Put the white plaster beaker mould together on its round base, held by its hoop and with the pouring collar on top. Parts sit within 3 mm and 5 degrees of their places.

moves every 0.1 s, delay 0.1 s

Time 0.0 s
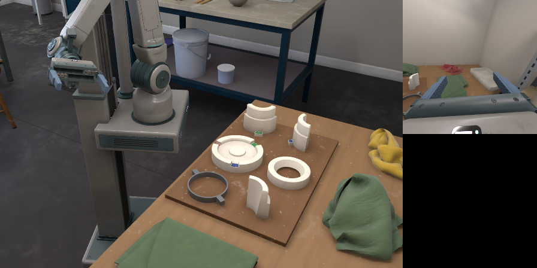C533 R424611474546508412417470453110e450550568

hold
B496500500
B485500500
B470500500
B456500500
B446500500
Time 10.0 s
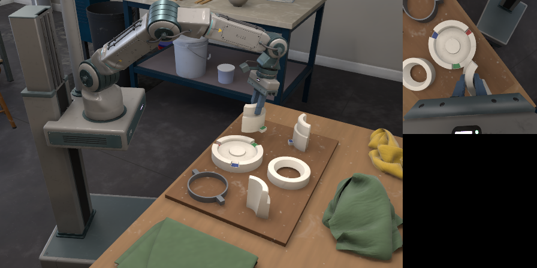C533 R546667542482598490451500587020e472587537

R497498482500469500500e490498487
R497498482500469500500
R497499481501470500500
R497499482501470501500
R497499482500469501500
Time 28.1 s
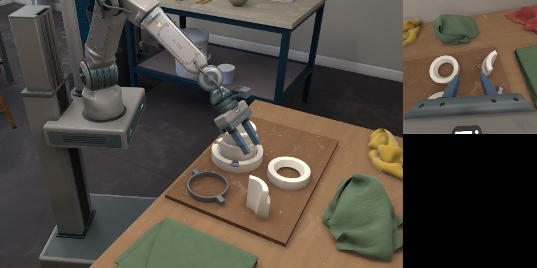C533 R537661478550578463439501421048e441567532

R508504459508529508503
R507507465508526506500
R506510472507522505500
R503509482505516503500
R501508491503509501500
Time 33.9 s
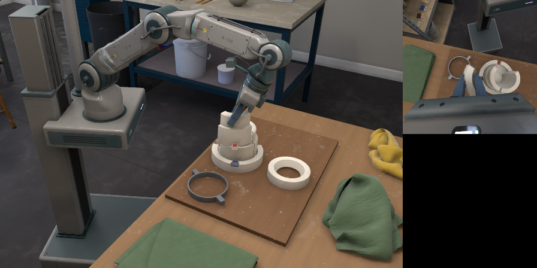C533 R520645491458590511526501596020e472588534

R493495523500531500500
R494495524500531500500e482479505
R495494524500532500500
R496494523500532500500
R497495522500531500500
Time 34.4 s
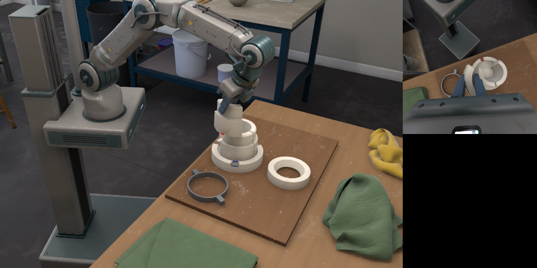C533 R517643503472590533576500565020e463578537

R498494523500531500500
R498494522500532500500
R499493522500532501500
R501494522500531501500
R503495522500531500500
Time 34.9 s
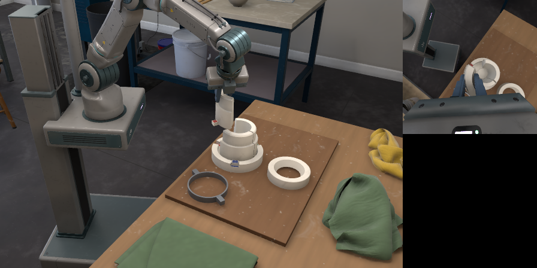C533 R515640515495590543599500512020e452566545

R503497521500531500500
R503502520500532500500
R504509518500531500500
R505520515500530500500
R506530513500526500500
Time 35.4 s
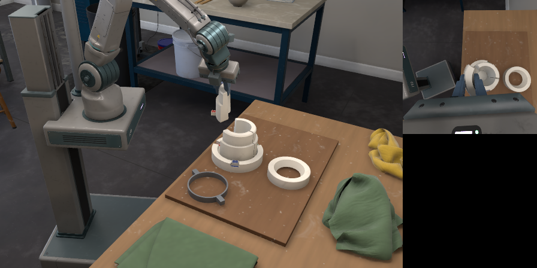C533 R517641526520590539589500455020e441558556

R506541508500516500500
R505546503
R504542499
R503533498
R502522499500500500500
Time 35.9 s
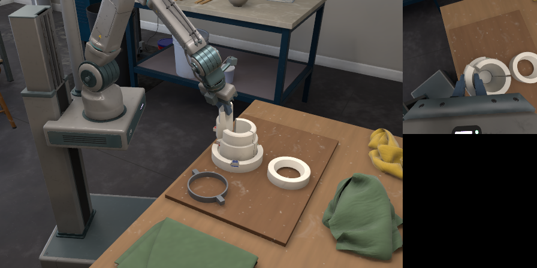C533 R520662530529590533575500434020e445560556

R501513499
R501506499
hold
R500500500
hold
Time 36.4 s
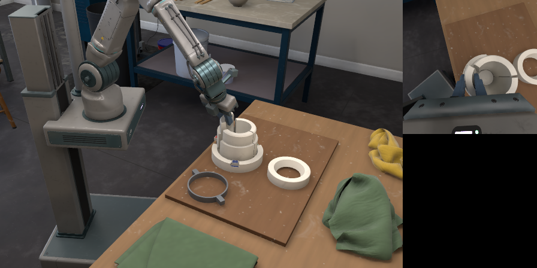C533 R521669529529590533575500434020e449562553

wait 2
R500499499
R501500497500499500500
R502501495
R502502495500499500500
R501503497
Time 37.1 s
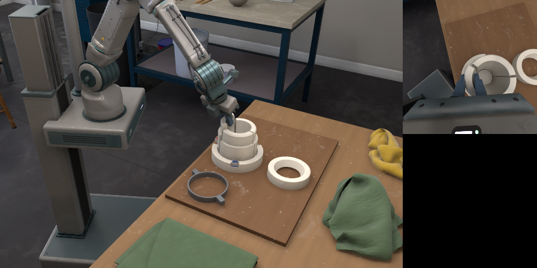C533 R522670528529590533576500435020e450563553

R501503498
R501504499
R501504500
R500505500
R500507500
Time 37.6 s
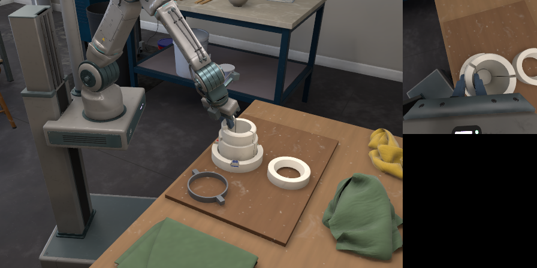C533 R522671527529590533576500435020e451564552

R500499500
hold
hold
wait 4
R500498500
R500497500
